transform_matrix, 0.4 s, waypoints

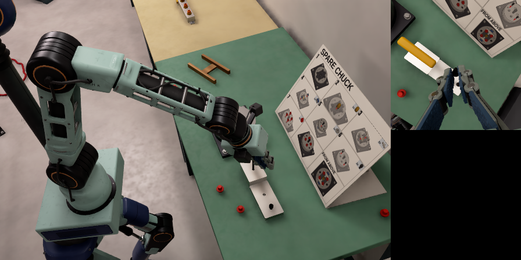R 546 -15 175, 39 16 -91, 86 -41 30, 11. Base. Camera 416 -611 1015, -5 66 -75, 99 -6 -12
matrix: 0.323 0.863 0.388 0.546 0.900 -0.407 0.155 -0.015 0.292 0.299 -0.909 0.175; gripper: 0.011
base: 0.000 0.000 0.000

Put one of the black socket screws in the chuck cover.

matrix: 0.298 0.739 0.604 0.554 0.840 -0.504 0.201 0.041 0.453 0.448 -0.771 0.209; gripper: 0.000
